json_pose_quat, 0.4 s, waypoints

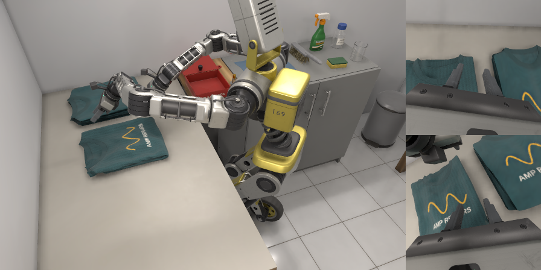R 524 127 886, 51 47 -72, 60 -79 -8, 46. L 650 280 894, 54 43 -73, 56 -82 -7, 46. Base. Camera -251 988 1748, 35 -65 -68, -88 -47 -1
{"right": {"position": [0.524, 0.127, 0.886], "rotation": [0.156, -0.883, -0.281, -0.341], "gripper": 0.046}, "left": {"position": [0.650, 0.280, 0.894], "rotation": [0.139, -0.892, -0.261, -0.341], "gripper": 0.046}, "base": [0.000, 0.000, 0.000]}

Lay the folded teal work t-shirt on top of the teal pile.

{"right": {"position": [0.536, 0.137, 0.838], "rotation": [0.187, -0.889, -0.270, -0.319], "gripper": 0.043}, "left": {"position": [0.670, 0.295, 0.844], "rotation": [0.176, -0.899, -0.259, -0.306]}}
